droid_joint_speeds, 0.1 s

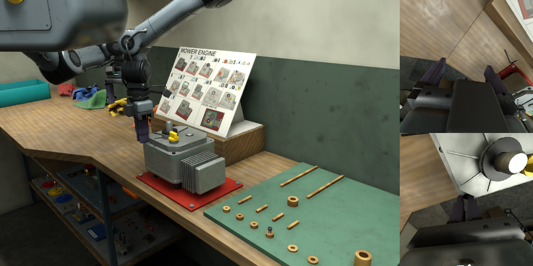R joints 84 0 -119 92 -61 -6 40, 370 29 145, -1 0 -100, -62 -79 1, 12. L joints 41 -7 25 58 -79 -112 63, 590 230 193, 0 0 -100, 0 -100 0, 94. Torso joints 657. Base. Camera -512 -499 521, 88 34 -34, 34 -94 -4

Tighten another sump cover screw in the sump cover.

[-0.23, 0.10, 0.31, -0.10, -0.28, -0.18, 1.38, 0.92, 0.00, 0.00, 0.00, 0.00, 0.00, 0.00, 0.00, 0.00, 0.000, 0.000, 0.000, 0.00]
